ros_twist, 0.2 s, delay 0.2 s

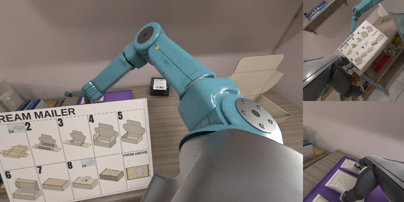R 667 -360 53, 39 21 -90, 57 -82 7, 76, tips 16 1 124, 22 93 125, 4 92 125. L 379 242 235, 6 -12 -99, -46 88 -14, 49, tips 15 -15 124, 21 -79 125, 4 -79 126. Base. Head -62 40. Camera 139 -75 497, 36 -68 -64, -88 -47 0

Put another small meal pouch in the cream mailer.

right_twist: {linear: {x: 0.005, y: 0.000, z: -0.063}, angular: {x: -0.04, y: -0.01, z: 0.00}}
right_gripper: {position: 0.077}
right_thumb: {thumb_x: 0.000, thumb_y: 0.000, thumb_z: 0.000}
right_index: {index_x: 0.000, index_y: 0.000, index_z: 0.000}
right_middle: {middle_x: 0.000, middle_y: 0.000, middle_z: 0.000}
left_twist: {linear: {x: 0.000, y: 0.000, z: 0.000}, angular: {x: 0.00, y: 0.00, z: 0.00}}
left_gripper: {position: 0.049}
left_thumb: {thumb_x: 0.000, thumb_y: 0.000, thumb_z: 0.000}
left_index: {index_x: 0.000, index_y: 0.000, index_z: 0.000}
left_middle: {middle_x: 0.000, middle_y: 0.000, middle_z: 0.000}
cmd_vel: {linear: {x: 0.000, y: 0.000}, angular: {z: 0.00}}
head: {pan: 0.00, tilt: 0.00}
